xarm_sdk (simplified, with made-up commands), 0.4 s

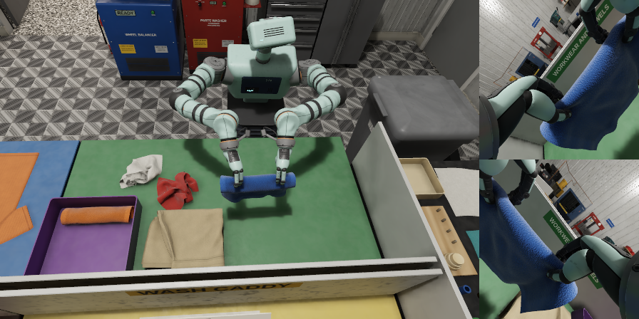R 721 -130 1097, 28 3 -96, 93 22 28, 18, tips 13 24 105, 18 54 105, 3 55 105. L 710 19 1096, 27 2 -96, -96 9 -27, 17, tips 13 -25 105, 18 -54 105, 4 -55 106. Base. Camera 1237 -173 1953, -58 5 -81, 2 100 5
right.set_servo_cartesian([720.9, -129.6, 1097.3, 163.9, 2.2, 102.9])
right.set_gripper_position(189)
right.move_thumb(12.9, 23.9, 104.9)
right.move_index(17.5, 54.2, 105.4)
right.move_middle(3.1, 54.5, 104.9)
left.set_servo_cartesian([709.6, 19.4, 1096.2, -164.5, 2.6, -94.6])
left.set_gripper_position(180)
left.move_thumb(13.2, -24.6, 105.2)
left.move_index(18.1, -54.0, 105.3)
left.move_middle(3.6, -54.7, 105.5)
base.move(0.0, 0.0, 0.0)

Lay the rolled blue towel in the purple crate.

right.set_servo_cartesian([725.5, -133.3, 1101.2, 164.2, 2.5, 103.0])
right.set_gripper_position(162)
right.move_thumb(12.4, 25.8, 104.5)
right.move_index(17.4, 52.7, 104.7)
right.move_middle(3.1, 54.2, 104.6)
left.set_servo_cartesian([713.8, 15.5, 1100.6, -164.4, 2.7, -94.6])
left.set_gripper_position(141)
left.move_thumb(12.5, -27.5, 104.2)
left.move_index(18.0, -52.7, 104.9)
left.move_middle(3.6, -52.8, 105.4)
